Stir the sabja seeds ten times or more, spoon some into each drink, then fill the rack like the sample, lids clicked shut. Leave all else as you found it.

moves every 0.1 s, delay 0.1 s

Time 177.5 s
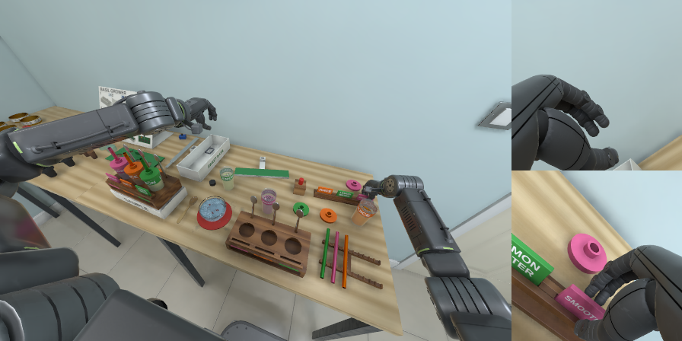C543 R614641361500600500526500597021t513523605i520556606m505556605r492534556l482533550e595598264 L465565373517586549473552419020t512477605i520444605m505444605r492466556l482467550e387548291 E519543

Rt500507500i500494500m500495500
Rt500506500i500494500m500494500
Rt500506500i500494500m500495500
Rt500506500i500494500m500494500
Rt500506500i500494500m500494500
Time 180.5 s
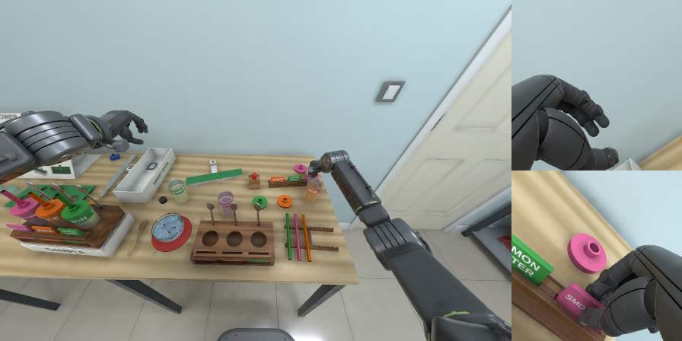C543 R565641390500600500493500600001t513533605i521545606m505546605r491535547l482535543e579598293 L420565353500586552501552414020t512477605i520444605m505444605r492466556l482467550e374548251 E500543

hold
R501487498i497493497r500501500
R502474497501500500500
R505460492504501500500
R508452485508502499500
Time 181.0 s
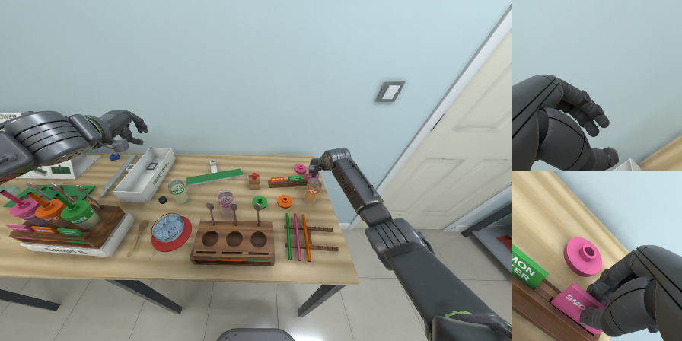C543 R565637390500600500493500600001t512533605i519545606m505546605r491536547l482535543e580598293 L420565353500586552501552414020t512477605i520444605m505444605r492466556l482467550e374548251 E500543

R511446477512502499500
R514442472514503498500
R516443465515503499500
R516448458516503498500
R514463448514503499500e539507455
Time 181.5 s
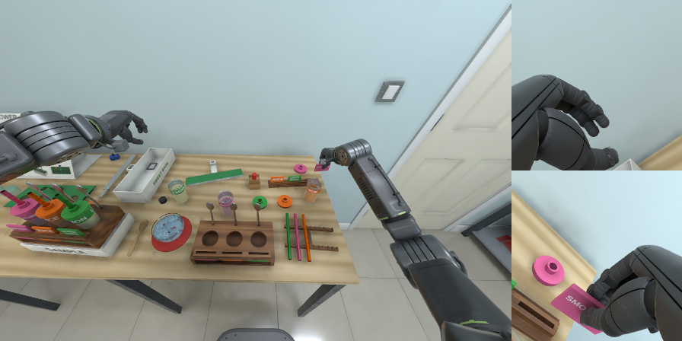C543 R570616381502598517497483598001t512533605i519545606m505546605r491536547l482535543e591600284 L420565353500586552501552414020t512477605i520444605m505444605r492466556l482467550e373548251 E500543

R512479440512503499500
R509497435509502499500
R507509434507501499500
R504514441505501499500
R503514452
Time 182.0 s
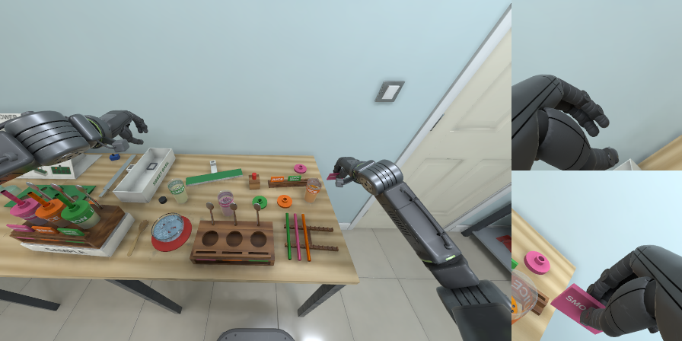C543 R574610359505594532499468595001t512533605i519545606m505546605r491536547l482535543e606604264 L420565353500586552501552414020t512477605i520444605m505444605r492466556l482467550e373548251 E500543

R502510469
hold
R500502493500500500500
hold
hold
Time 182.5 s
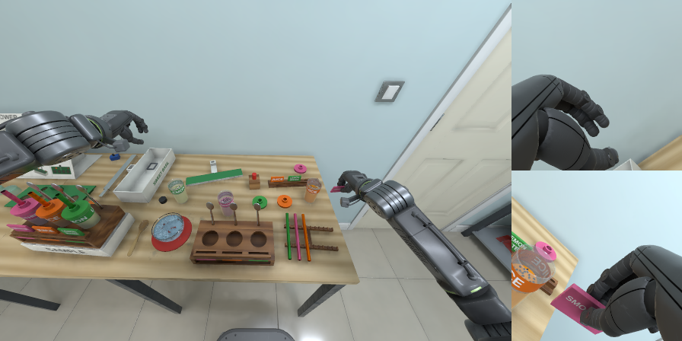C543 R575613349505594534500466594001t512533605i519545606m505546605r491536547l482535543e610604251 L420565354500586552501552414020t512477605i520444605m505444605r492466556l482467550e373548251 E500543

hold
R501499499 B499502500
B496507500
B493514500
B488522500
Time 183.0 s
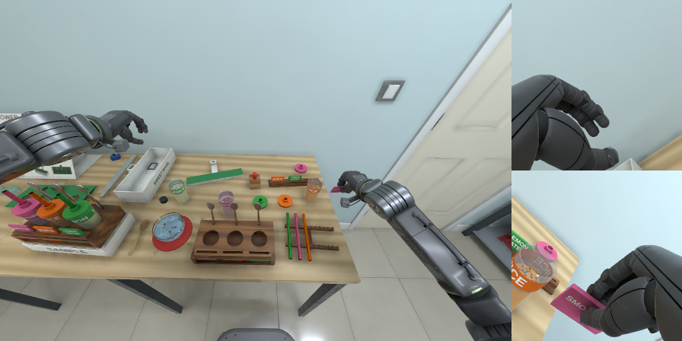C543 R574614348505594534500466594001t512533605i519545606m505546605r491536547l482535543e609604250 L420565353500586552501552414020t512477605i520444605m505444605r492466556l482467550e372548251 E500543

B484530500
B480537500
B477543500
B474549500
B472554500
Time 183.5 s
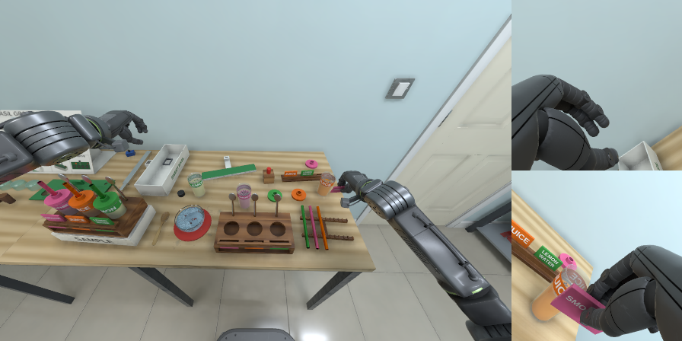C543 R575613349505594534500466594001t512533605i519545606m505546605r491536547l482535543e613604252 L420565353500586552501552414020t512477605i520444605m505444605r492466556l482467550e375548252 E500543

B470558500
B467561500
B466564500
B465565500
B465566500
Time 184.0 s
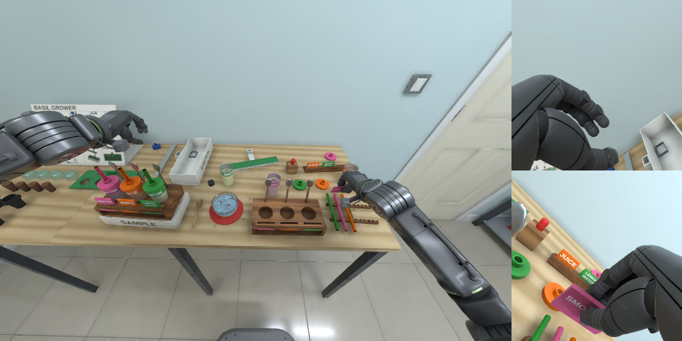C543 R575613349505594534500466594001t512533605i519545606m505546605r491536547l482535543e614604253 L420565353500586552501552414020t512477605i520444605m505444605r492466556l482467550e377548253 E500543

B465566500
B466564500
B467562499
B469559499
B471555500
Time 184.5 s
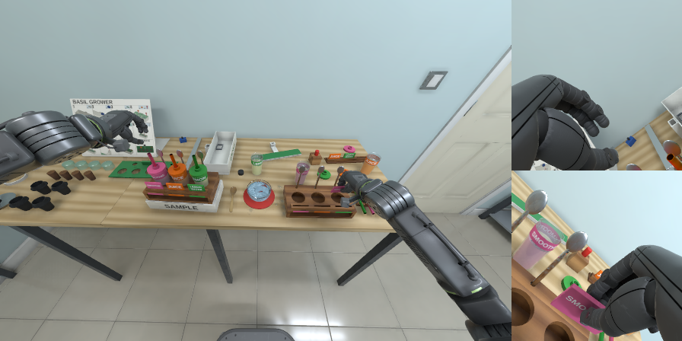C543 R575613349505594534500466594001t512533605i519545606m505546605r491536547l482535543e614604253 L420565354500586552501552414020t512477605i520444605m505444605r492466556l482467550e377548253 E500543

B473549500
B476544500
B480538500
B484532500
B487524500
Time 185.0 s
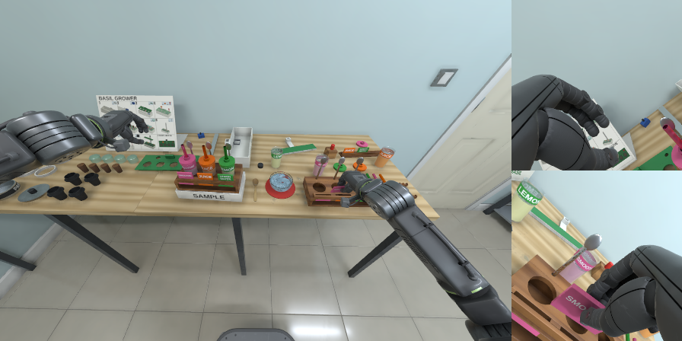C543 R575613349505594534500466594001t512533605i519545606m505546605r491536547l482535543e613604252 L420565354501586552501552414020t512477605i520444605m505444605r492466556l482467550e376548253 E500543

B491516500
B495508500
hold
hold
hold
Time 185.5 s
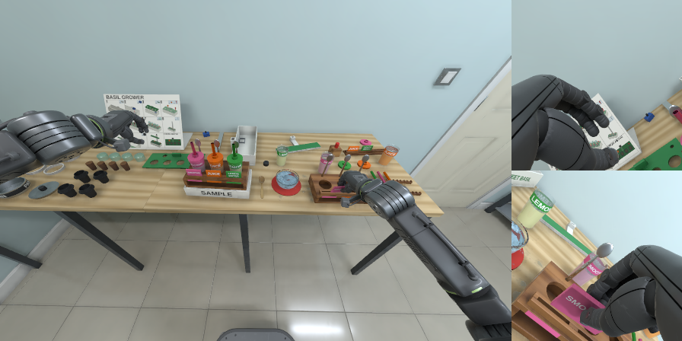C543 R575614349505594534500466594001t512533605i519545606m505546605r491536547l482535543e611604251 L420565354500586552501552414020t512477605i520444605m505444605r492466556l482467550e374548252 E500543

hold
hold
R499505514
R500511529
R500516541t502510497
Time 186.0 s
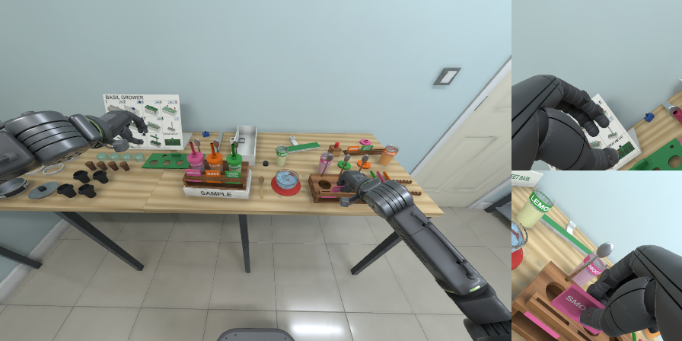C543 R575614351505594534500466594001t512533605i519545606m505546605r491536547l482535543e610604252 L420565353500586552501552414020t512477605i520444605m505444605r492466556l482467550e374548252 E500543

R500516541
R500511529
R500505515501501500500
hold
hold
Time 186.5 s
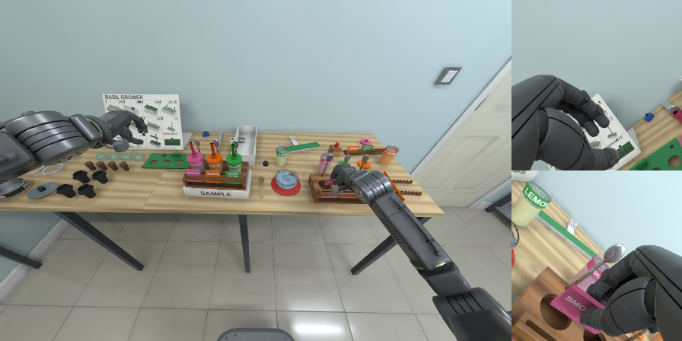C543 R575619363505594534500466594001t512532605i519545606m505546605r491536547l482535543e604607260 L420565353500586552501552414020t512477605i520444605m505444605r492466556l482467550e374548251 E500543

hold
R500500500
R500502499503500499500
R500505496507501499500
R499509493511503498500
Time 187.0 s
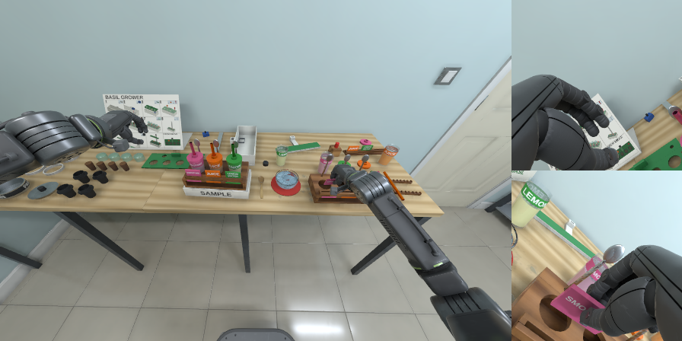C543 R575619363506593535501465594001t512532605i519545606m505546605r491536547l482535543e604607261 L420565353500586552501552414020t512477605i520444605m505444605r492466556l482467550e373548251 E500543

R499511492514504497500
R499513492515504497500
R499513493516504497500
R499513493515504497500
R499513493514504497500
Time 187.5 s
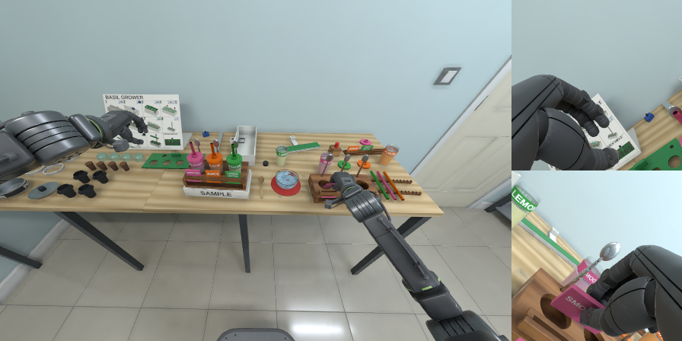C543 R574624362511585552503448585001t512532605i519545606m505546605r491536547l482535543e600614252 L420565353500586552501552414020t512477605i520444605m505444605r492466556l482467550e373548251 E500543

R500511493512504497500
R500510493
R500508493
R500507493
R500505495498500500500
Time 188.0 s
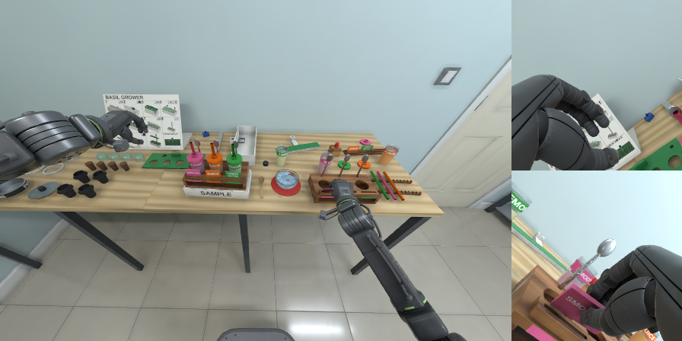C543 R574628360516577561505437578001t512532605i519545606m505546605r491536547l482535543e592621245 L420565353500586552501552414020t512477605i520444605m505444605r492466556l482467550e374548251 E500543

R500503498494500501500
R500500502489500501500
R499499504484500500500
R499497506480499501500
R498497507477499501500
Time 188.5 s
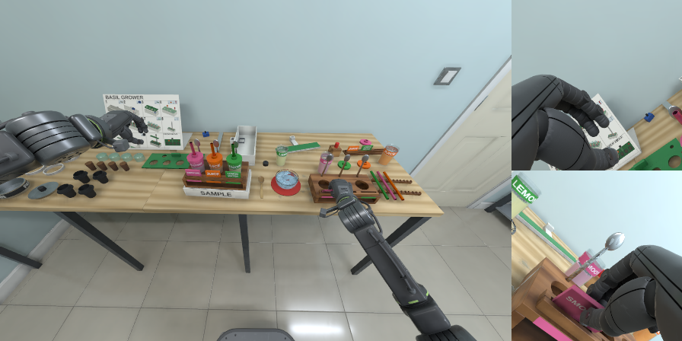C543 R574629360515584552505447585001t512532605i519545606m505546605r491536547l482535543e594619247 L420565354500586552501552414020t512477605i520444605m505444605r492466556l482467550e373548251 E500543

R498497508476499503500e511479539
R498498508475499503500
R499498509476499504500
R500500509477498506500
R501501508481498509500
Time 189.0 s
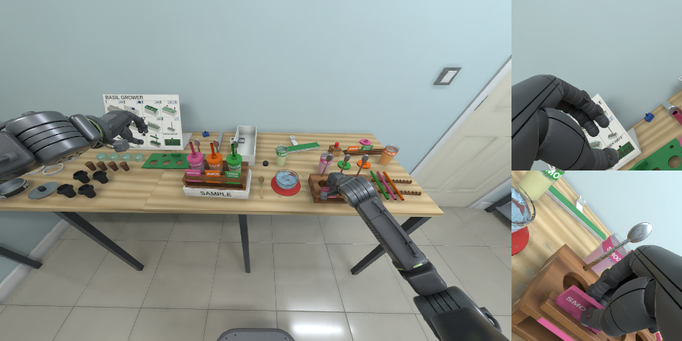C543 R573629362512597522506477597001t512532605i519545606m505546605r491536547l482535543e598612262 L420565353500586552501552414020t512477605i520444605m505444605r492466556l482467550e373548251 E500543

R503502506486499511500
R504501503492499510500
R503501501496500507500
hold
hold
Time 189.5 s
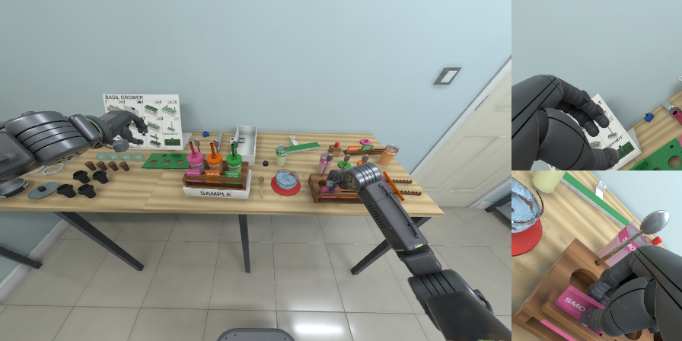C543 R574630364500600506506494600001t512532605i519545606m505546605r491536547l482535543e597608269 L420565353500586552501552414020t512477605i520444605m505444605r492466556l482467550e373548251 E500543

hold
R501501499
R502502499t502508497i500496498m500497498
R502502498t501503499i500499499m500499499
Rt500499500i500501500m500501500
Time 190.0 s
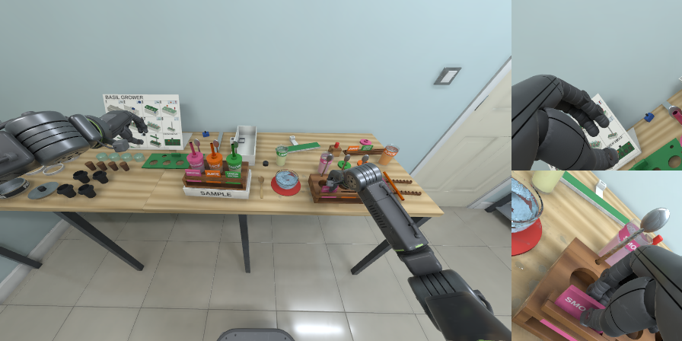C543 R574631364499600506506494600002t512532605i520545605m505546605r491536547l482535543e597608269 L420565353500586552501552414020t512477605i520444605m505444605r492466556l482467550e373548251 E500543

R501500499t500499500i499501500m500501500
R501500499t500498500i499502500m500502500
Rt500498500i499502500m500503500
Rt500495500i500506500m500506500r500499501l500499501
Rt501495500i501507500r500499504l500499503
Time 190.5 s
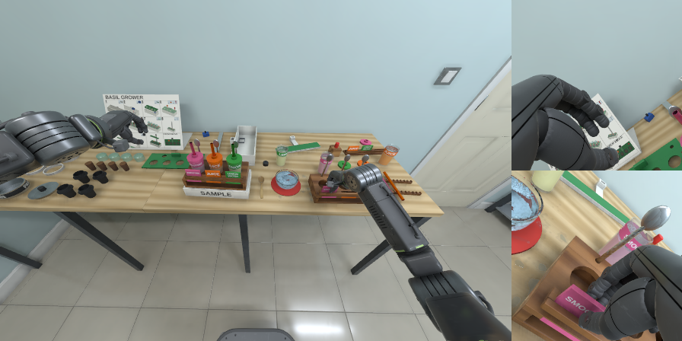C543 R575631364499600506506494600007t512529605i519548606m505550605r491536547l482535543e597608269 L420565353500586552501552414020t512477605i520444605m505444605r492466556l482467550e373548251 E500543

Ri501505500r500499503
Rr500498503l501498503
Rr500498503l501499504
hold
Rr500500502
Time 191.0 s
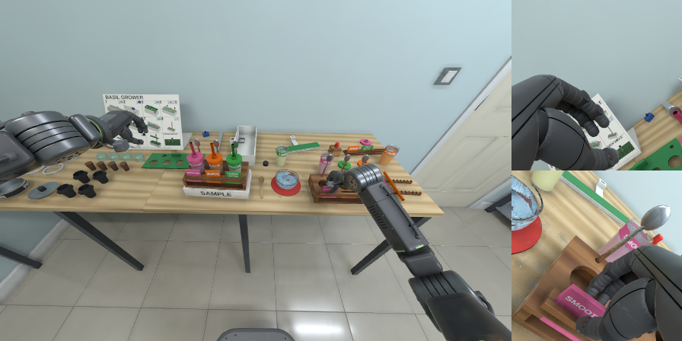C543 R575631364499600506506494600016t513525605i520554606m505554605r492533553l482533548e597608269 L420565353500586552501552414020t512477605i520444605m505444605r492466556l482467550e373548251 E500543

Rl500500501
Rm501500500r500500501
Rr500500501
Rr500501501
hold
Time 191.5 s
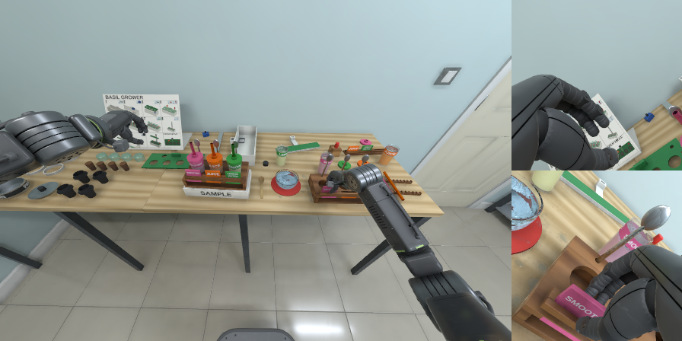C543 R575631364499600506506494600016t513525605i520554606m506554605r492533555l482533550e597608269 L420565353500586552501552414020t512477605i520444605m505444605r492466556l482467550e373548251 E500543

hold
R500487499e509490504
R500474499501500500500t500498499i500502499m500502500e518479507
R501461499505498499500m500503500e527470505
R503456498509497499500t500498500i500502500e527471500
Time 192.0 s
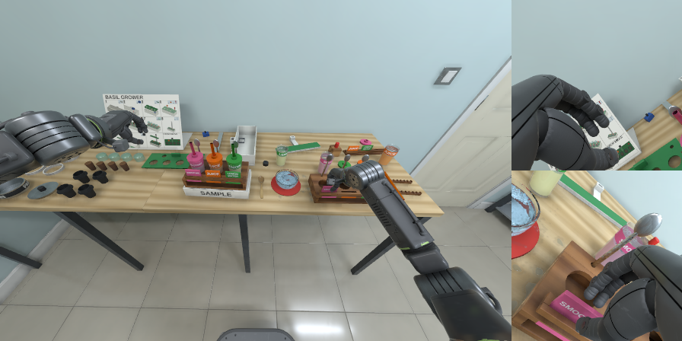C543 R575626364499600507506494600018t513524604i520555605m506555605r492534555l482533550e600606270 L420565353500586552501552414020t512477605i520444605m505444605r492466556l482467550e373548251 E500543

R504452497514495499500
R504450497517494499500
R505448497520493498500
R505449497521492498500
R504454498519493498500
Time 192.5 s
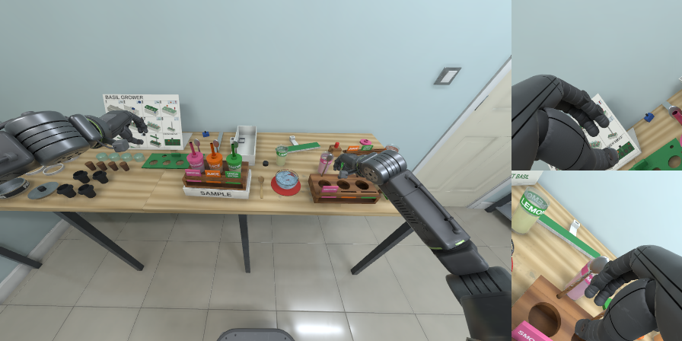C543 R576607364500596527499473596022t512522605i520556605m506557605r492534555l482533550e609597267 L420565353500586552501552414020t512477605i520444605m505444605r492466556l482467550e373548251 E500543

R504461498516494499500
R502475498511496499500
hold
hold
R501498499
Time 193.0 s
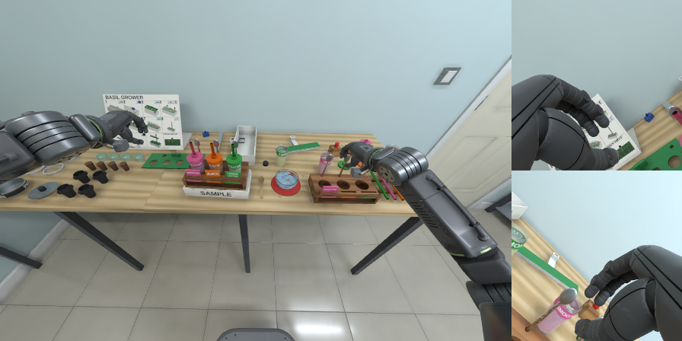C543 R577595364500590544492457590022t512522605i520556605m506557605r492534555l482533550e613594263 L420565353500586552501552414020t512477605i520444605m505444605r492466556l482467550e373548251 E500543

hold
hold
B502498500
B507494500
B515487500
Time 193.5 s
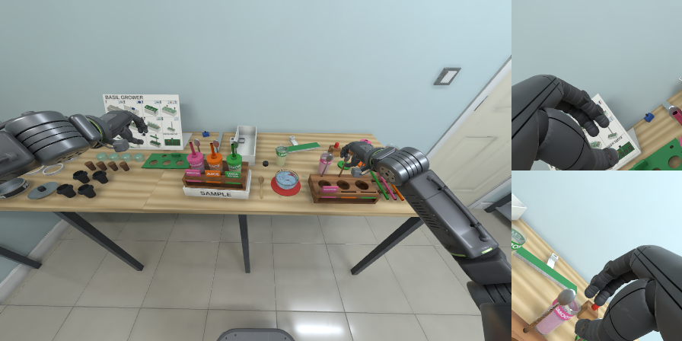C543 R577595364500590544492456590022t512522605i520556605m506557605r492534555l482533550e614594263 L420565353500586552501552414020t512477605i520444605m505444605r492466556l482467550e374548251 E500543

B523479500
B531472499
B538467499
B544462499
B548458499
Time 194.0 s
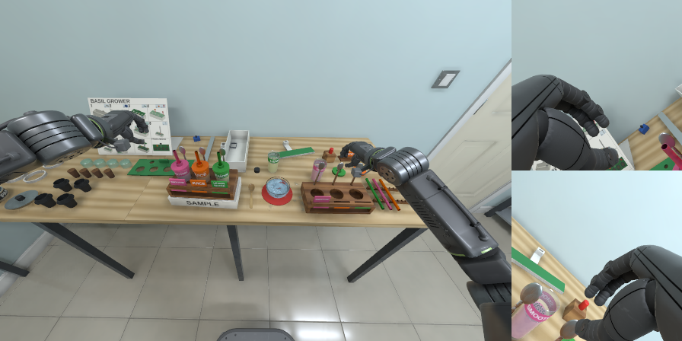C543 R577595365500590544492456590022t512522605i520556605m506557605r492534555l482533550e612594261 L420565354500586552501552414020t512477605i520444605m505444605r492466556l482467550e372548250 E500543

B551455499
B553454499
B554453499
B553454499
B551455499
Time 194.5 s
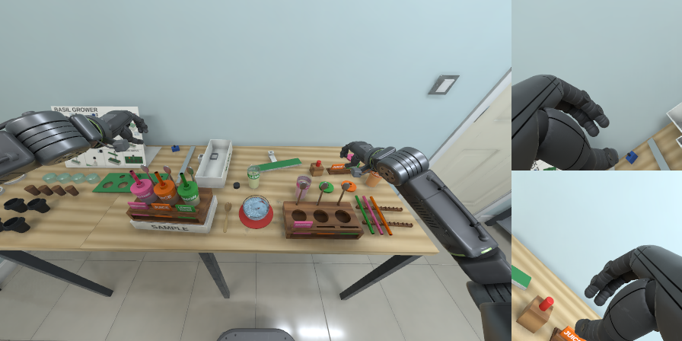C543 R577595364500590544492456590022t512522605i520556605m506557605r492534555l482533550e611594260 L420565353500586552501552414020t512477605i520444605m505444605r492466556l482467550e371548248 E500543

B547458499
B543462499
B538467500
B531473500
B523479500
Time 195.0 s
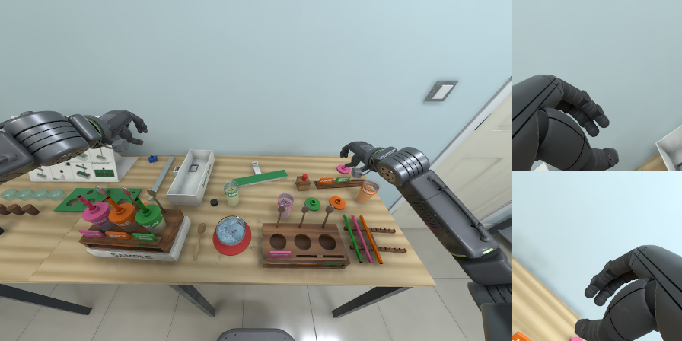C543 R577595364499590544492456590022t512522605i520556605m506557605r492534555l482533550e613594262 L420565353500586552501552414020t512477605i520444605m505444605r492466556l482467550e373548250 E500543

B516487499
B508494500
hold
R497498498
hold
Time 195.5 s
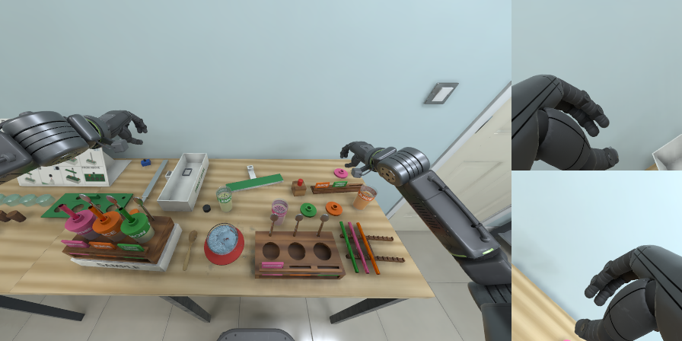C543 R577595364500590544492456590022t512522605i520556605m506557605r492534555l482533550e614594263 L420565353500586552501552414020t512477605i520444605m505444605r492466556l482467550e373548251 E500543

hold
hold
hold
hold
hold
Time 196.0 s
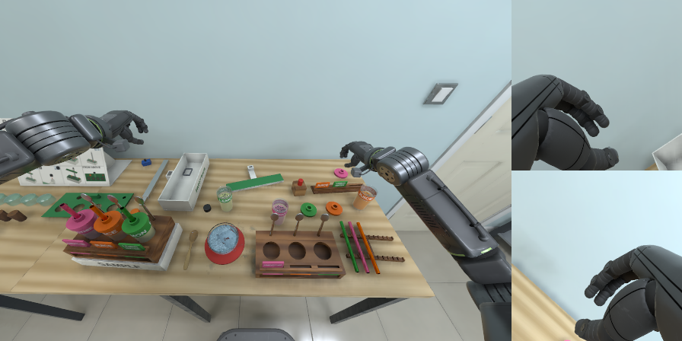C543 R577595364500590544492456590022t512522605i520556605m506557605r492534555l482533550e613594263 L420565353500586552501552414020t512477605i520444605m505444605r492466556l482467550e373548251 E500543

R500512506495500500500
R500527514489500500500
R501542523482500500500
R500550527479500500500
R500554529477500500500
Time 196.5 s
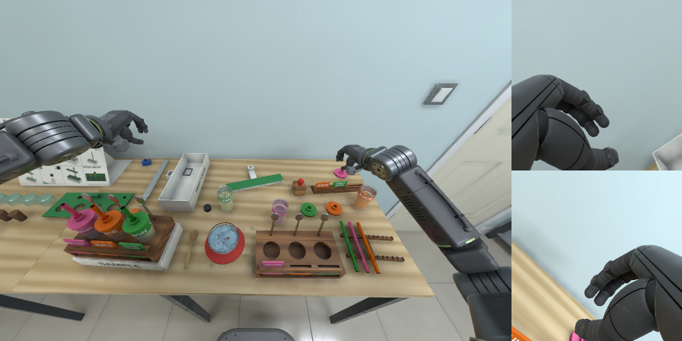C543 R577604369500595532492468594022t512522605i520556605m506557605r492534555l482533550e611595267 L420565353500586552501552414020t512477605i520444605m505444605r492466556l482467550e373548251 E500543

R500554528477500500500
R500549526479500499500
R500542521482500499500
R500527514
R500514506
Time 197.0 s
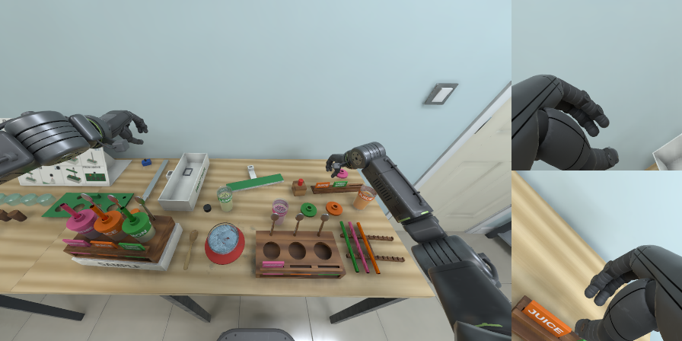C543 R577625379500600502491498600022t512522605i520556605m506557605r492534555l482533550e598595283 L420565353500586552501552414020t512477605i520444605m505444605r492466556l482467550e373548251 E500543

hold
L501499498
R501499499500500500500
hold
hold
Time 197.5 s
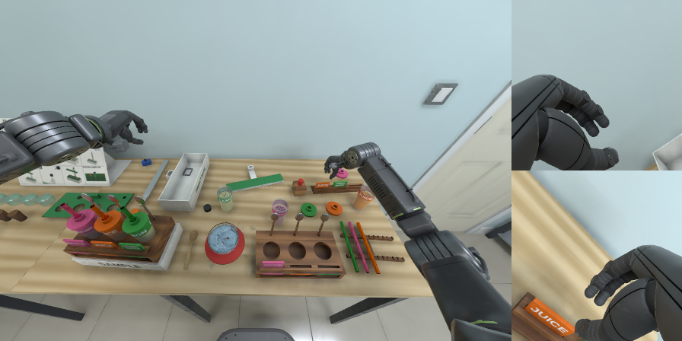C543 R577626379500600500492500600021t512522605i520556605m506557605r492534555l482533550e597595284 L420565353500586552501552414020t512477605i520444605m505444605r492466556l482467550e373548251 E500543

hold
R496511498
R492522498500501500500
R490531498
R492533498
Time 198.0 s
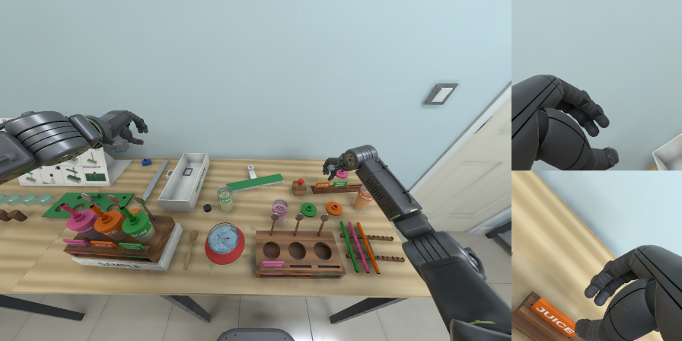C543 R576630379500600500492500600021t512522605i520556605m506557605r492534555l482533550e596596284 L420565353500586552501552414020t512477605i520444605m505444605r492466556l482467550e373548251 E500543

R495531498
R498527498
R500518498
hold
hold
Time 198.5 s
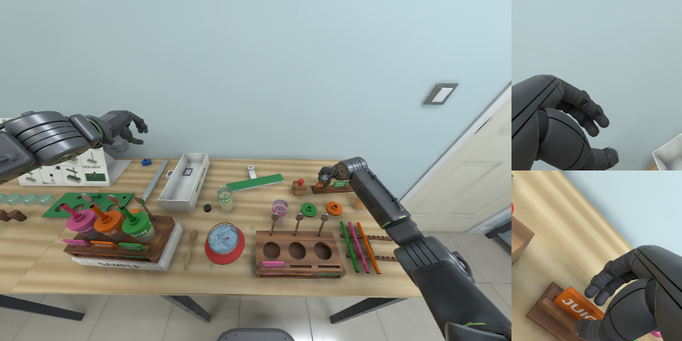C543 R574641379500600500492500600021t512522605i520556605m506557605r492534555l482533550e593600283 L420565353500586552501552414020t512477605i520444605m505444605r492466556l482467550e373548251 E500543

R500501499t500504500i500497500m500497500
Rt500506500i500495500m500495500
Rt500506500i500495500
Rt500505500i500495500m500495500
Rt500505500i500495500m500495500
